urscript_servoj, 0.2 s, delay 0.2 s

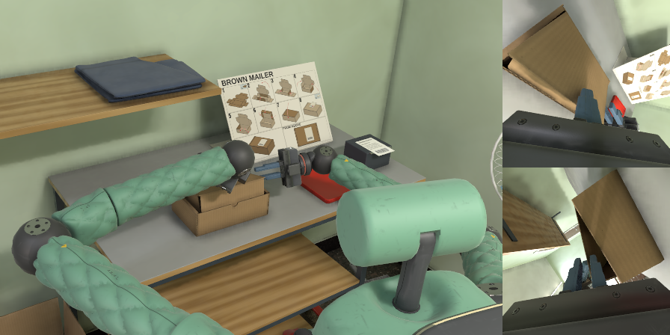R joints 64 43 -58 88 -37 52 -141, 887 -107 112, 6 99 -9, -32 -7 -94, 16. L joints 93 35 -84 111 54 -75 125, 838 5 138, 68 -18 -71, 46 -64 61, 0. Torso joints 459. Base. Camera -507 529 972, 80 -35 -48, -37 -93 5
servoj([1.1230, 0.7438, -1.0115, 1.5340, -0.6464, 0.9007, -2.4674]) # right
rq_move(219) # right
servoj([1.6209, 0.6036, -1.4675, 1.9392, 0.9437, -1.3087, 2.1867]) # left
rq_move(255) # left
set_torso([0.459])
set_base([0.000, 0.000, 0.0000])

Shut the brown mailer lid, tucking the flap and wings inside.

servoj([1.2335, 0.8848, -1.0999, 1.5849, -0.7906, 0.8606, -2.2844]) # right
rq_move(195) # right
servoj([1.5918, 0.6102, -1.4764, 1.9649, 0.9085, -1.3083, 2.2092]) # left
set_torso([0.461])
set_base([0.000, 0.000, 0.0005])
